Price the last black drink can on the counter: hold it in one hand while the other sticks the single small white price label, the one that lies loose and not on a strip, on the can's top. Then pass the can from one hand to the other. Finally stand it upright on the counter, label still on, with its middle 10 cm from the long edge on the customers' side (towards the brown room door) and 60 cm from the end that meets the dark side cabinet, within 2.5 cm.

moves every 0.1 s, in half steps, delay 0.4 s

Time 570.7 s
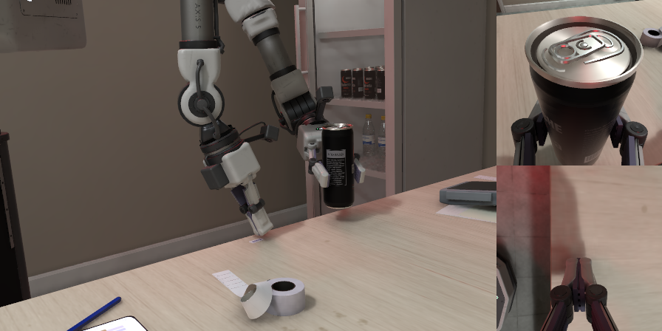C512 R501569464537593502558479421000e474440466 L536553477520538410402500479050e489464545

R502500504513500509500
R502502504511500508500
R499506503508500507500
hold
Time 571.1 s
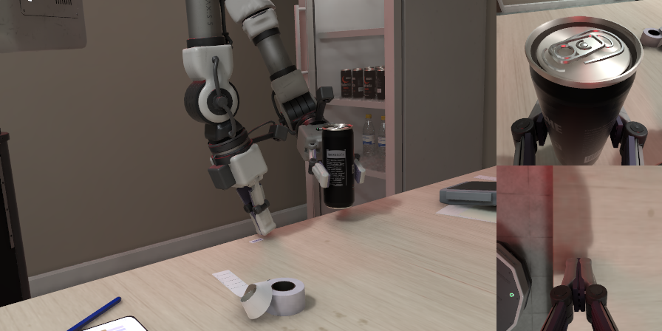C512 R502569465531594511559490420000e474439462 L536554477520538410402500479050e490464545

hold
hold
hold
hold
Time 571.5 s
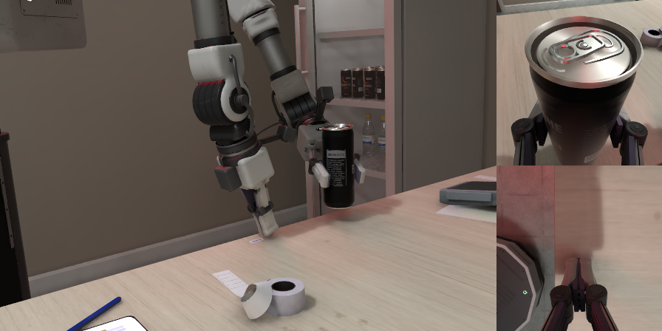C512 R503569465525595517559499419000e474440459 L536554477520538410402500479050e490464545

R496502502
R494506501
R494510501
R491510500
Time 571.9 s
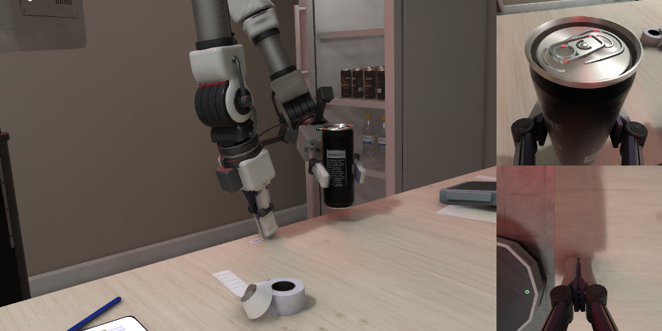C512 R503570465525595518559500419000e474440458 L536554477520538410402500479050e490464545

hold
R490510498500500500500
L499498498
R488510497
